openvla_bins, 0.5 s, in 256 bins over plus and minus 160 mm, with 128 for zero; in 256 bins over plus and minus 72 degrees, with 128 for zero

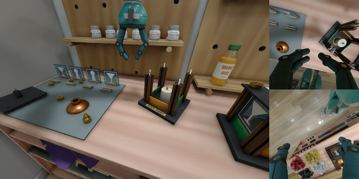R 345 51 -211, 0 85 53, -71 -38 60, 126, tips 0 -75 146, 12 74 147, -12 74 147. L -9 -127 369, -2 84 54, 99 8 -8, 21, tips 0 19 145, 12 -19 146, -12 -19 146. Base. Head 45 32. Camera 317, 0 -85 -53

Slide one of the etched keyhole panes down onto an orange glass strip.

128 128 128 128 128 128 255 128 128 128 128 128 128 128 128 128 48 130 168 128 88 101 22 128 125 128 128 131 128 128 130 128 128 128 128 128 128
